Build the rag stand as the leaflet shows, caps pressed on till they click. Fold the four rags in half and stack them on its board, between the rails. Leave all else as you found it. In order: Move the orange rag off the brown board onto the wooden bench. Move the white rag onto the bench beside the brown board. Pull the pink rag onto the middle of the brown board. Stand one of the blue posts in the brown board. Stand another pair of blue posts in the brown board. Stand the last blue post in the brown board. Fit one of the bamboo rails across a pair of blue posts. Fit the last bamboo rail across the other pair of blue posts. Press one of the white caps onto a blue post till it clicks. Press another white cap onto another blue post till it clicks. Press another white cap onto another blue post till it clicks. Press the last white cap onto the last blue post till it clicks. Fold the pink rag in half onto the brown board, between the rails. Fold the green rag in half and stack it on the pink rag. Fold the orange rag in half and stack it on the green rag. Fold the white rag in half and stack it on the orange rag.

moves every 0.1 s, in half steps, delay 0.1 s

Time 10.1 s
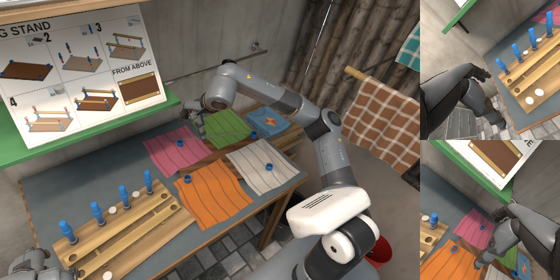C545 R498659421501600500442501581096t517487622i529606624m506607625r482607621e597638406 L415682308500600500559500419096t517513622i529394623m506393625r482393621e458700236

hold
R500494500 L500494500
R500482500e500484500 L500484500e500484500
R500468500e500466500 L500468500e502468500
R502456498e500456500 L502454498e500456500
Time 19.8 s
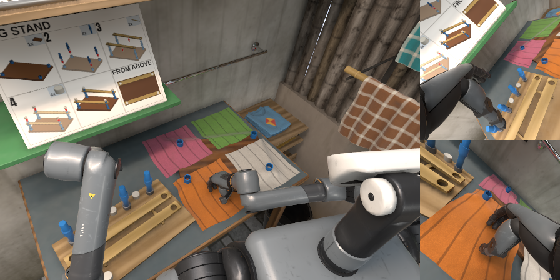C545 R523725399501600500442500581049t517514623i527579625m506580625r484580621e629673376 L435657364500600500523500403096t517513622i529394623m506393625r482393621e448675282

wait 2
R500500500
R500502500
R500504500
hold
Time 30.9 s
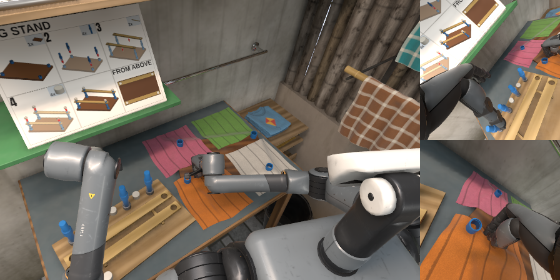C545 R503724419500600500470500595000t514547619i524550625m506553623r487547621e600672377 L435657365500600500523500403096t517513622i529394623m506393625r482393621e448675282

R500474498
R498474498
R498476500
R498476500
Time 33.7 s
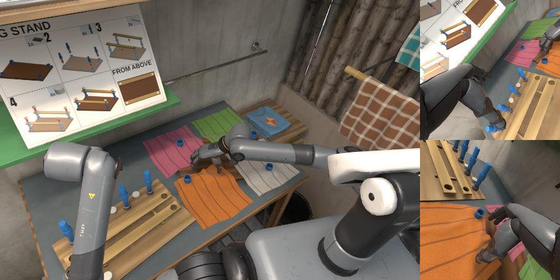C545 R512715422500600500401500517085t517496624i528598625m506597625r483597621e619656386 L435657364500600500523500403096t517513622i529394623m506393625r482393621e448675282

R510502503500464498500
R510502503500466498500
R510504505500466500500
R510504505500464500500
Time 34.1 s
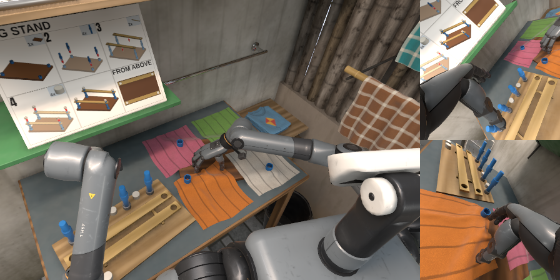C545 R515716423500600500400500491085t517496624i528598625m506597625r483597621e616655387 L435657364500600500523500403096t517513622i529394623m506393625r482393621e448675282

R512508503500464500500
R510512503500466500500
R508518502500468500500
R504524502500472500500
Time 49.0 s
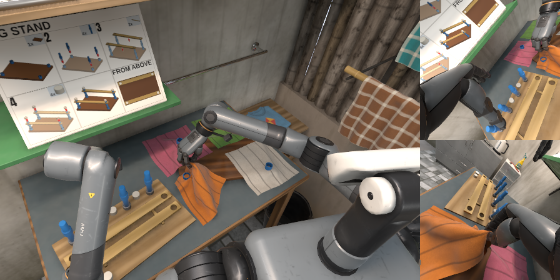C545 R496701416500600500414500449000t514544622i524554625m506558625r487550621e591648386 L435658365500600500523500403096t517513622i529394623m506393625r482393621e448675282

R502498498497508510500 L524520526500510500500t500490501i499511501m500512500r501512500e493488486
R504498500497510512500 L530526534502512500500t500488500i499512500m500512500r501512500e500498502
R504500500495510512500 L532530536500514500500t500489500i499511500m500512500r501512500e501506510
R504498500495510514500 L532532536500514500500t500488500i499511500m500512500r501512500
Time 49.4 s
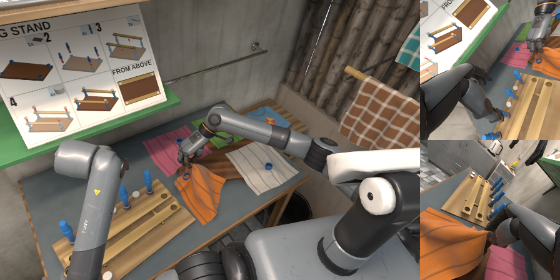C545 R497702416493600498411493455000t514544622i524554625m506558625r487550621e597651387 L440663371500600500515500401073t517499624i528409625m506408625r483409621e447673280

R502498498495510514500 L530530536502514500500t500486500i499511500m500512500r501512500
R504498498495510514500 L530528536502514500500t500488500i499511500m500512500r501512500
R504498498497510514500 L532530536502514500500t500490500i499512500m500512500r501512500
R504500498497512514500 L532530536502514500500t500491500i499512500m500512500r501512500
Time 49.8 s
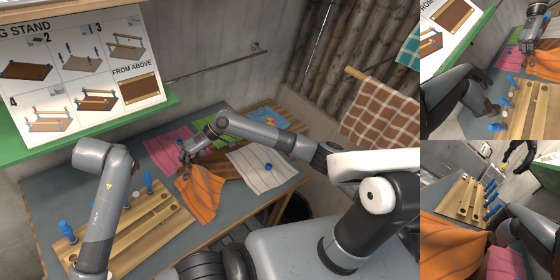C545 R497702416484599495409484461000t514544622i524554625m506558625r487550621e601654386 L446669379500600499505499400047t517485624i526422625m506422625r485422621e447674283

R504500498495510514500 L532528536502514500500t500491500i499513500m500512500r501512500
R504502500495510512500 L530528538500512500500t500490500i499506500m500508500r500505500
R504502498495510512500 L528528540500512500500t500490500i499506500m500506500r501506500
R504504498497510514500 L527526542502512500500t500498499i500504499m500502499
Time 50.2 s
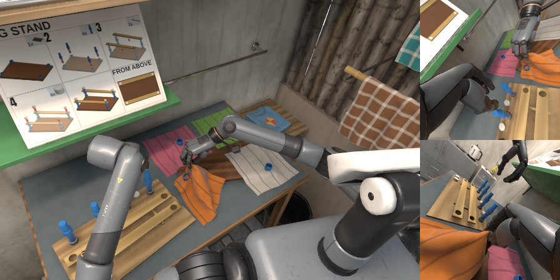C545 R497703416473596494408473470000t514544622i524554625m506558625r487550621e608660385 L453676388500600499494499400019t517472624i525436625m506437625r486436621e446674289

R504504500497512514500 L529526542502510500500t501490496i499510497m500505498
R504504498495510512500 L529524542500510500500t500497500i500501500m500501500
R504506498495510512500 L527524542500510500500t500492498i500504499m500502499
R504506500495510514500 L525524544502508500500t501485495i499507497m500504498
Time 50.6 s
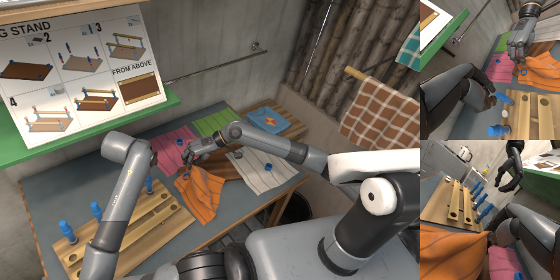C545 R497704416465593494409464477000t514544622i524554625m506558625r487550621e612663384 L459681397500600499486499401007t518465622i524443623m506441624r486440621e447674294

R504506500495510514500 L527524544502508500500t499503502i500498501m500499501
R504506498495510512500 L527524544502508498500t500502501i500499501m500499501
R502504498497510510500 L524522540502508500500t501494498i500503499m500502500
R502504500497508510500 L520518533500508500500t500504501i500497501m500499501
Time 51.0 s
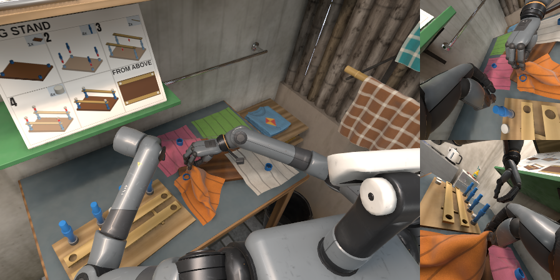C545 R498705416456589494412455486000t514544622i524554625m506558625r487550621e616668381 L465687407500600500480500402004t517462622i524443624m506441624r486440621e448675302

R502504500498506508500 L516514525500506500500
R502502500498504506500 L511508517
L505504508m500499500
hold
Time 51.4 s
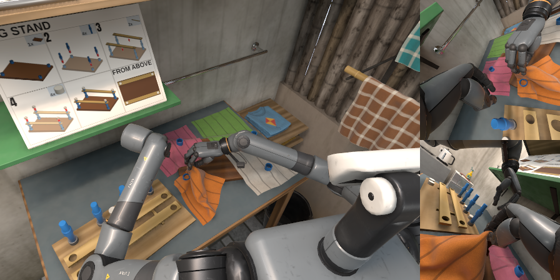C545 R498706416450587494414450491000t514544622i524554625m506558625r487550621e619671379 L468690412500600500476500403008t517465623i525440625m506440625r486440621e449675307

hold
hold
hold
R500500500
L502504500500502500500
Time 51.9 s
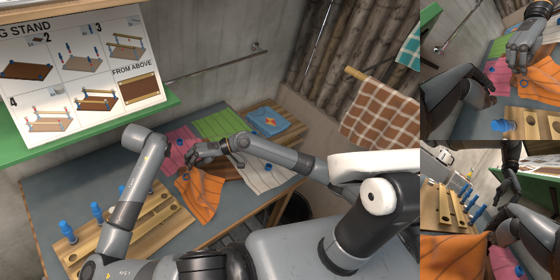C545 R498706416450586494414450491000t514544622i524554625m506558625r487550621e619671379 L468690413500600500476500403010t517466623i525440625m506440625r486440621e450676308

L504516504
L505530510500504500500
L505540514500506500500
L507546516500506500500
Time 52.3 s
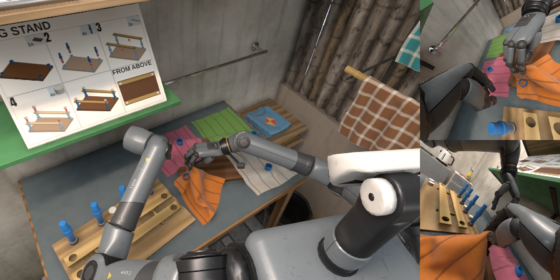C545 R498706416450586494414450491000t514544622i524554625m506558625r487550621e619671379 L469695414500600500473500404010t517466623i525440625m506440625r486440621e450676308

L509550517502506500500
L507550516502506500500
L507550516500506500500
R500500500 L509548519500506500500
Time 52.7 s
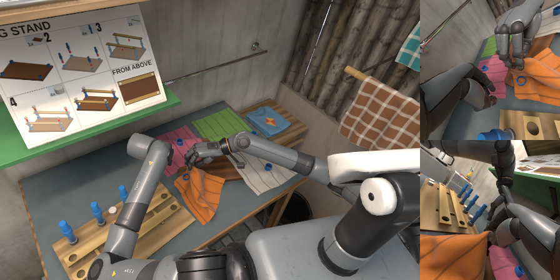C545 R498706416450586494414450491000t514544622i524554625m506558625r487550621e619671379 L471706418500600500469500405010t517466623i525440625m506440625r486440621e453679309

L511548519500508500500
L512542525502512500500
L520532531502520500500
L524522536500526500500
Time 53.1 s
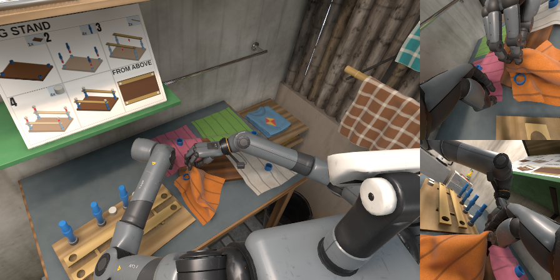C545 R498706416450586494414450491000t514544622i524554625m506558625r487550621e619671379 L473716423500600500461500408010t517466623i525440625m506440625r486440621e456681313

L526512540500528500500
L528508540500530500500
L528508540502530500500
L528506540502530500500
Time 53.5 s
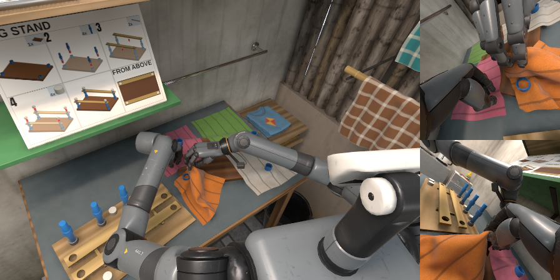C545 R498706416450586494414450491000t514544622i524554625m506558625r487550621e619671379 L479719432500600500442500419010t517466623i525440625m506440625r486440621e459678324

L528506540500530500500
L526504538500528500500
L522506533500526500500
L516510525502520500500
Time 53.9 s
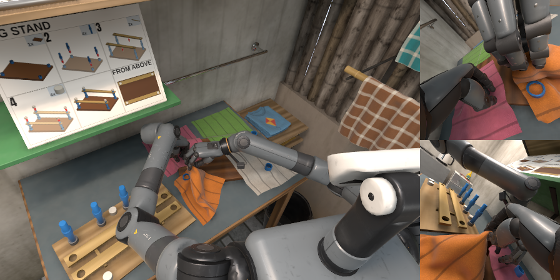C545 R498706416450586494414450491000t514544622i524554625m506558625r487550621e619671379 L486721441500600500424500435010t517466623i525440625m506440625r486440621e466672339

L509512515502510500500
L504512504
hold
L500502498500500500500
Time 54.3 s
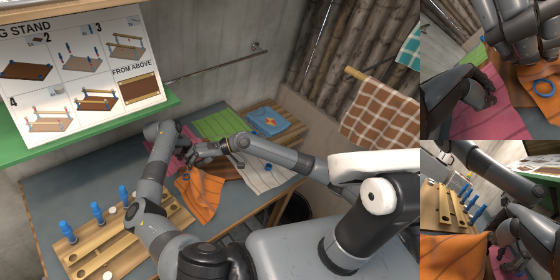C545 R498706416450586494414450491000t514544622i524554625m506558625r487550621e619671379 L487723443500600500421500439010t517466623i525440625m506440625r486440621e469671342

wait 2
L500502500
L500508500
L500512500
L500512500
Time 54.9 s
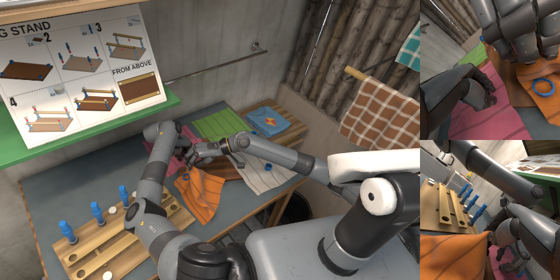C545 R498706416450586494414450491000t514544622i524554625m506558625r487550621e619671379 L487724443500600500421500439010t517466623i525440625m506440625r486440621e469671342

L500516500
L498518500i500499500
hold
hold
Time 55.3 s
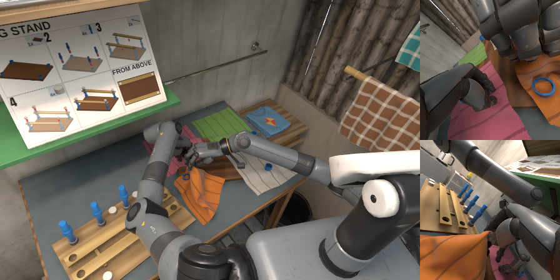C545 R498705415450586495414450491000t514544622i524554625m506558625r487550621e619671379 L487724443500600501421501439010t517467623i525441625m506440625r486440621e469671343

Li500498500
hold
hold
L498520500
Li500499501
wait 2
R498498504
R496494504e504490506
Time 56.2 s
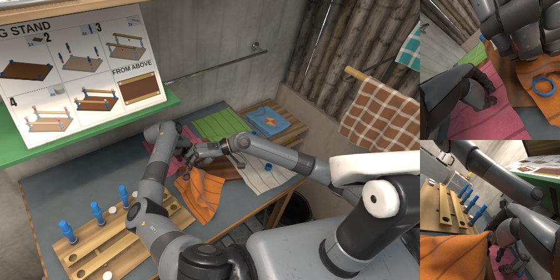C545 R498705415450586494414450491000t514544622i524554625m506558625r487550621e619671379 L487724443500600501421501439010t517467623i525441625m506440625r486440621e470671343

R496490504 Lt499499501i500498501
R496490504
R496490502 Li500497501
R496488502 L498518500
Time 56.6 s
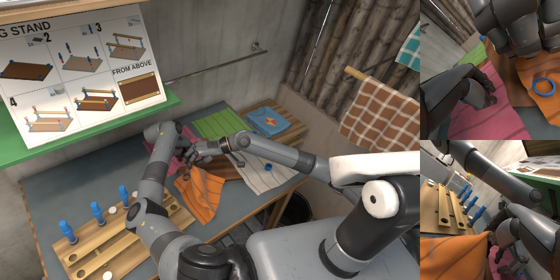C545 R497703415450587495414450491000t514544622i524554625m506558625r487550621e619669380 L487724443500600501421500439009t517466624i525440625m506440625r486440621e469671343

R496486504 Lt499500500
R494482504
R494480502 Li500498500
R496480500 Lt499500499
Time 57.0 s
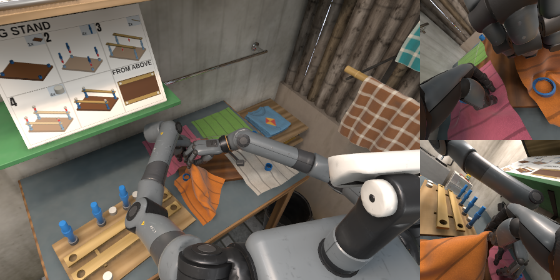C545 R497702415451587494414450491000t514544622i524553625m506558625r487550621e619669381 L487724443500600500421500439010t517466624i525440625m506440625r486440621e469671343

R498478502r500499500
R498478502m500491496 L500516498t498500499i500498500
hold
Rt508526488i499483492
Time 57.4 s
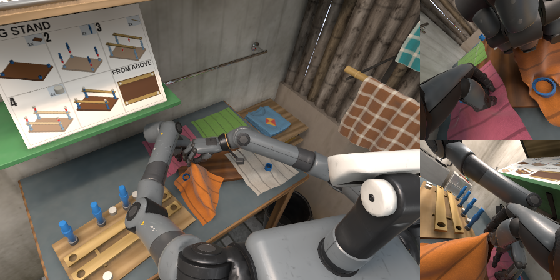C545 R496700415450587494414450491000t513543622i524552625m506557624r487550622e618668381 L487724443500600500421500439011t517467623i525440624m506440624r486440621e469671343

Lr500502500
Lt500495499i500501500m500501500r500505500
Rt508527487 Lt500491498i500504499m500503499
L498516498t501487496i500506498
Lm500503499
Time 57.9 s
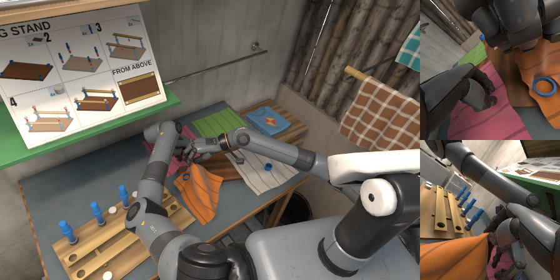C545 R496700415450587494414450491000t512543622i524551625m506557625r487550622e618668381 L487724443500600500421500439010t517467623i525440624m506441624r487444621e469671343

Lt500491497i500503499r500501500
Lt500494499i500499501
L504516500t500497499m500500501
Lt500498500i500498501
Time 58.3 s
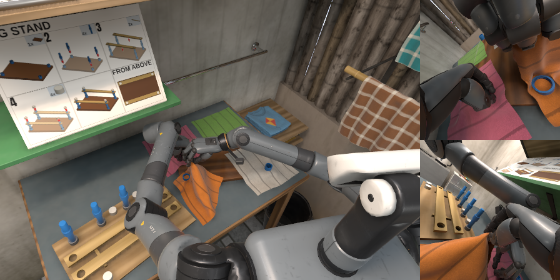C545 R496700415450587494414450491000t512543622i524551625m506557625r487550622e618668381 L486725443500600500421500439001t518462622i524445623m506443623r487445621e469671342

Rr500499499 L504520498t500499500r500501500
L502524498t500500501i500497501
L502528498t500501501m500498501
L502530498i500497501
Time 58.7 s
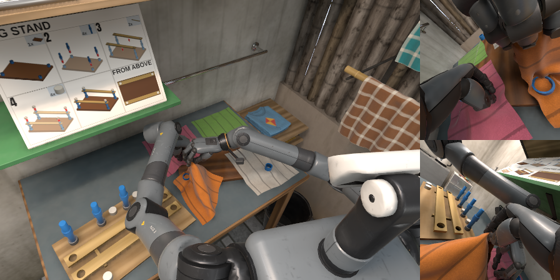C545 R496699415450586494414450491000t512543622i524551625m506557625r487549621e618668381 L487725443500600501421500439001t518462622i524445623m506444624r487446621e469671343

Li500497501
R500494504 L502532496t499502501
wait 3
R500492502 Lt499503501i500496501
R500490500
R500488498
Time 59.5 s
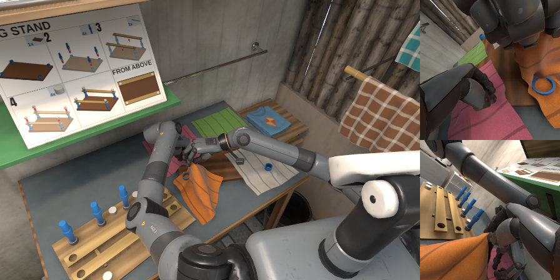C545 R496699415450587494414450491000t512543622i524551625m506557625r487549621e618668381 L487725443500600501421500439002t518463622i524444623m506444624r487446621e470671343

R500486498
hold
R500488502
Rm500492496
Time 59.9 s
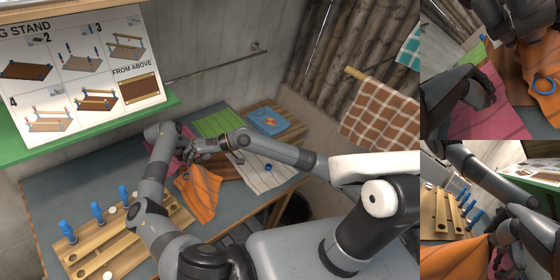C545 R496699414450587494414450491000t512542623i524550624m506557625r487549621e619667381 L487725443500600501421500439003t517463622i524444623m506444624r487446621e470671343

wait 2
R500486500
R498484498
R498484498
R500482496i499484493m500492496r500499500
Rt509530486
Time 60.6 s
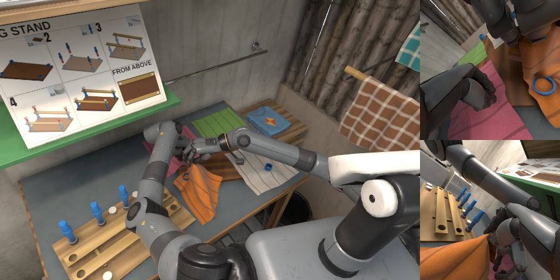C545 R496698414450587494414450491000t511541623i524549624m506556625r487549621e619667381 L487725443500600501421500439003t518463622i524444623m506444624r487446621e470671343

hold
Rm500492496r500499500
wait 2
R500486500
R498482498
R498480496
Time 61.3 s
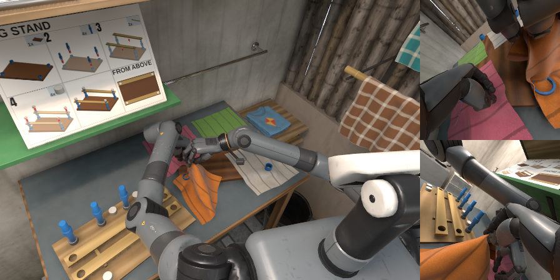C545 R496697413450587494414450491000t511540623i524548624m506555624r487548621e620667381 L487725443500600501421500439003t518463622i524444623m506444624r487446621e470671343

R498480496i499485493
hold
Rt511532486
hold
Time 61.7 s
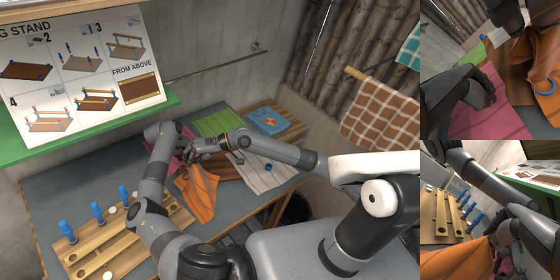C545 R496696412450587494414450491000t509540623i523547624m506556625r487548621e620667382 L487725443500600501421500439003t518463622i524444623m506444624r487446621e470671343

Ri499486493
R500486500m500491495
Ri499485493
Rt511533485
hold
R500484498m500491495
R498480496
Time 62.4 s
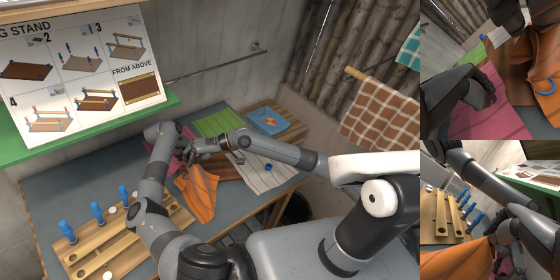C545 R496696412450587494414450491000t509540623i523546623m506555625r487548621e620667381 L487725443500600501421500439003t518463622i524444623m506444624r487446621e470671343

R498478496
R498476496i499486493m500491495
Rt512534485
hold
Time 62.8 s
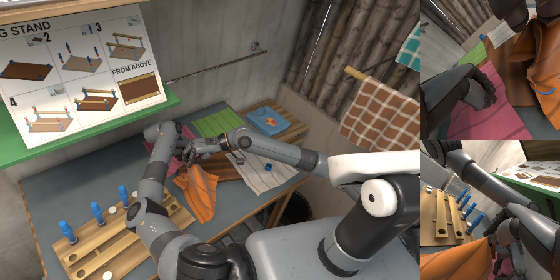C545 R495695411450587494414450491000t509539624i523545623m506555625r487548621e620666382 L487725443500600501421500439003t518463622i524443623m506444624r487446621e470671343

hold
hold
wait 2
R500482498
R502488498m500490495
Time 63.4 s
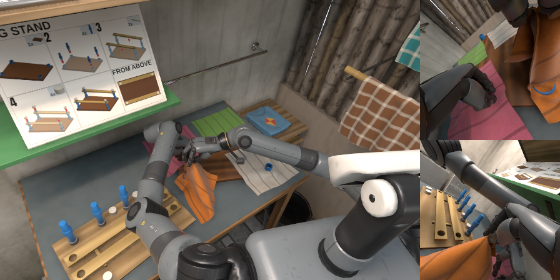C545 R495694411450586494414450491000t509540624i523545623m506555625r487548621e620666382 L487725443500600501421500439003t518463622i524443623m506444624r487446621e470671343

R500486498
R500482496t512534485
Ri499486493
hold
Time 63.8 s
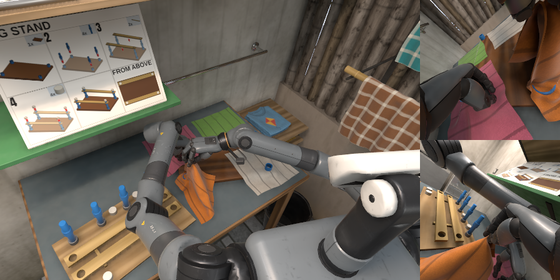C545 R495694410450587494414450491000t509540624i523545623m506555625r487548621e621666382 L487725443500600501421500439003t518463622i524443623m506444624r487446621e470671343

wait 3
R500482500
R500480498t512535485
R500478496
R500476496
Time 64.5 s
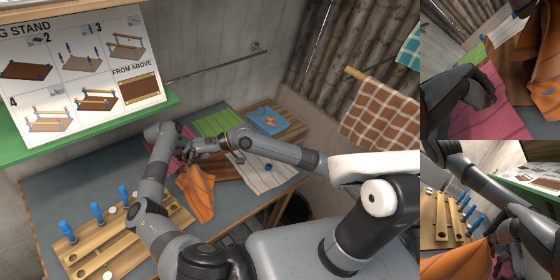C545 R495693410451587494414450491000t509539624i523545623m506555626r487548621e621666382 L487725443500600501421500439003t518463622i524443623m506444624r487446621e470671343

R502480496
hold
hold
hold
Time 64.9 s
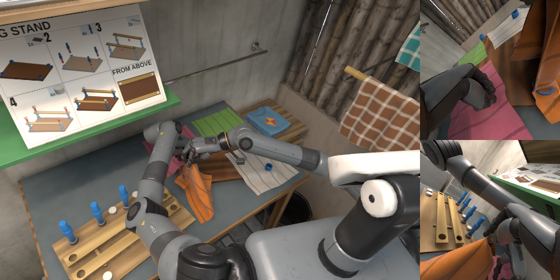C545 R495692409450587494414450491000t508540624i523545623m506555626r487548621e621665382 L487725443500600501421500439003t518463622i524443623m506444624r487446621e470671343

hold
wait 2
R500486500
R500484498
R502480498
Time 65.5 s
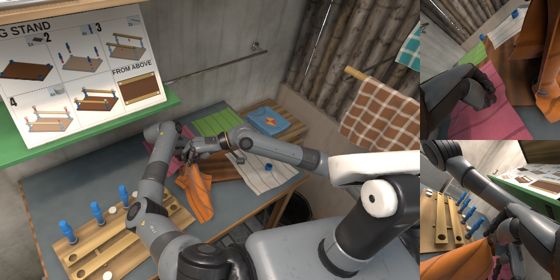C545 R495691409450587494414450491000t508540624i523545623m506555626r487548621e621665382 L487725443500600501421500439003t518463622i524443623m506444624r487446621e470671343

R502478498
hold
hold
Rm500489494
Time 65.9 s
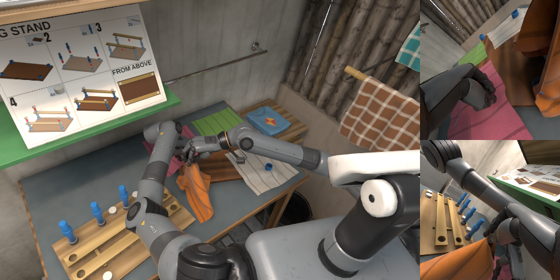C545 R495690408450587494414450491000t508540624i523545623m506555626r487548621e621665382 L487725443500600501421500439003t518463622i524443623m506444624r487446621e470671343

hold
hold
Rt512535485
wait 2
R502484498
R502482496
R500480496
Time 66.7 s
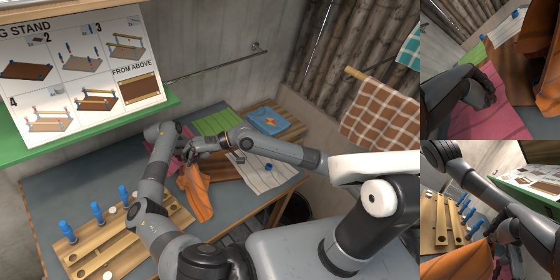C545 R495690408450587494414450491000t508540624i523545623m506555626r487548621e621665382 L487725443500600501421500439003t518463622i524443623m506444624r487446621e470671343

R500478496t512536485
Rt513532486
Rt511527487
L500534498
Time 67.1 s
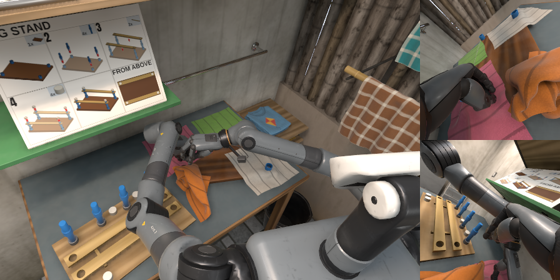C545 R495686406449586495415449491000t510548622i523540621m506558626r487548621e622664383 L487725443500600501421501439003t517463622i524443623m506443624r487446621e470671343

R500508508500502498500 L500536498
Rt507494501i501512504m500495498r500504500
hold
Rt506495501
